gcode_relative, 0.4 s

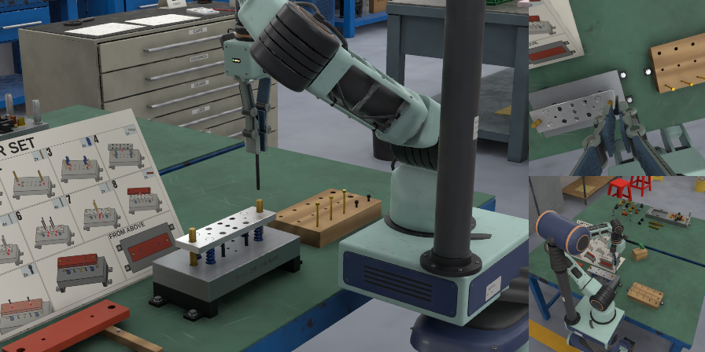R 337 75 1052, 0 -2 -100, 0 -100 2, 8. Base. Camera -624 1220 1484, 60 -73 -32, -77 -63 -1

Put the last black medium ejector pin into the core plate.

G91 G1 X-2.5 Y64.5 Z-1.2 A0.1 B-0.2 C0.0 S0.4
